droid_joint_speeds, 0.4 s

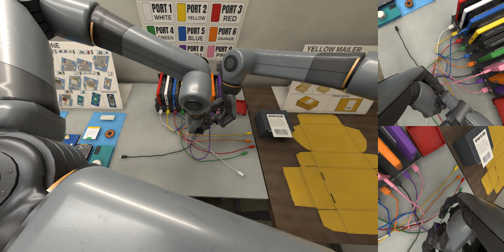R joints 92 40 -97 85 -60 82 -58, 429 39 131, -52 55 -66, 7 -74 -67, 8, tips 17 29 108, 25 63 109, 6 44 74, -13 40 65. L joints 100 64 -103 125 -93 58 20, 418 45 132, 42 -59 -69, 27 -65 71, 1, tips 17 -37 123, 24 -55 124, 6 -54 124, -14 -43 56. Torso joints 636. Base. Head 18 58. Camera 116 22 576, 51 17 -84, 31 -95 0

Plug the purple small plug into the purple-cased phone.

[0.04, 0.32, -0.02, 0.07, -0.01, 0.17, 0.01, 0.91, 0.000, 0.000, 0.000, 0.000, 0.000, 0.000, 0.000, 0.000, 0.002, 0.000, 0.000, 0.000, 0.00, 0.00, 0.00, 0.00, 0.00, 0.00, 0.00, 1.00, 0.000, -0.004, -0.002, 0.000, 0.000, 0.000, 0.000, 0.000, 0.000, 0.000, 0.000, 0.000, 0.000, 0.000, 0.000, 0.000, 0.00, 0.00]
